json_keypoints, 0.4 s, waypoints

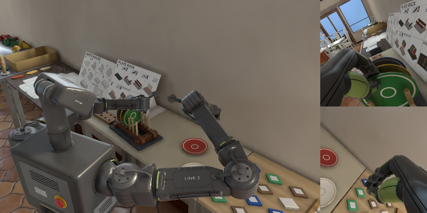R 478 -290 347, 18 -1 -98, 98 -8 18, 0, tips 15 43 124, 24 51 125, 6 51 125, -10 41 60, -22 41 55. L 707 235 176, 37 34 -86, -22 -87 -44, 0, tips 15 -40 124, 24 -55 125, 6 -56 125, -10 -43 56, -22 -41 51. Base. Camera -460 -634 998, 75 44 -49, 49 -87 -3
{"right": {"points": [457.3, -288.6, 464.9, 468.6, -289.4, 345.0, 488.2, -291.0, 348.5], "thumb": [15.2, 42.6, 123.8], "index": [23.9, 50.6, 125.3], "middle": [6.5, 51.1, 124.9], "ring": [-9.8, 41.3, 60.2], "little": [-21.6, 40.6, 54.6]}, "left": {"points": [662.5, 193.5, 278.9, 705.1, 226.1, 171.0, 709.5, 243.8, 180.0], "thumb": [14.8, -40.1, 124.0], "index": [23.8, -55.2, 124.9], "middle": [5.7, -55.7, 125.3], "ring": [-10.0, -43.0, 56.2], "little": [-21.8, -41.4, 50.9]}, "base": [0.0, 0.0, 0.000]}

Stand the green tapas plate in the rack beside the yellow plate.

{"right": {"points": [457.1, -288.4, 465.0, 468.4, -289.3, 345.1, 488.1, -290.9, 348.7], "thumb": [15.0, 45.8, 122.8], "index": [23.2, 48.4, 124.4], "middle": [6.3, 49.3, 124.0], "ring": [-9.9, 41.2, 60.2], "little": [-21.0, 40.6, 54.0]}, "left": {"points": [662.0, 193.7, 273.5, 704.6, 226.3, 165.7, 709.0, 243.7, 174.5], "thumb": [16.0, -51.8, 120.0], "index": [22.5, -49.2, 122.6], "middle": [5.4, -50.5, 123.0], "ring": [-10.1, -43.2, 56.1], "little": [-21.4, -41.4, 50.8]}, "base": [-0.1, 0.0, 0.000]}
